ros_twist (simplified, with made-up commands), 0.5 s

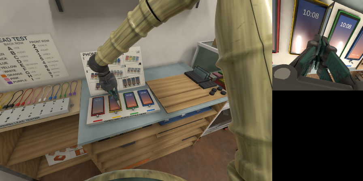R 618 123 936, 6 -24 -97, 23 -94 25, 0. Base. Camera 135 0 1392, 76 0 -65, 1 -100 0

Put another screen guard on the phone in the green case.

twist: {linear: {x: 0.000, y: -0.001, z: 0.000}, angular: {x: 0.00, y: 0.00, z: 0.01}}
gripper: {position: 0.070}
cmd_vel: {linear: {x: 0.000, y: 0.000}, angular: {z: 0.000}}
